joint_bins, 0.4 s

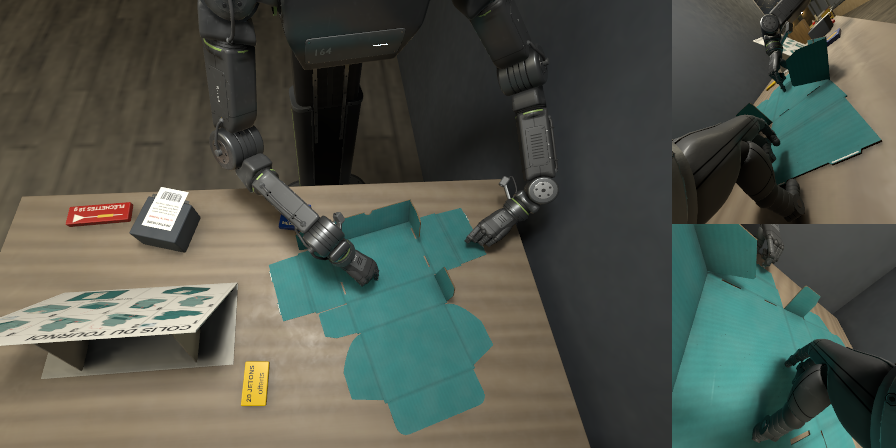R joints 13 15 -36 86 36 -54 -29, 456 -34 12, 2 1 -100, 56 83 2, 55, tips 14 -8 103, 13 83 105, 5 36 62, -9 34 55, -18 33 50. L joints 11 47 -31 68 113 -56 -99, 429 299 10, 9 -25 -96, -35 90 -26, 31, tips 13 -9 91, 13 -70 91, 5 -37 63, -8 -33 56, -18 -33 50. Torso joints 851. Base. Camera 675 -186 829, -41 13 -90, 23 97 4

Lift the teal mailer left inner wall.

128 128 128 128 128 128 128 129 128 128 128 128 128 128 128 128 128 128 128 128 128 128 128 130 126 126 128 124 130 132 100 128 128 128 128 128 128 128 128 128 128 128 128 128 128 128 128 128 128 128
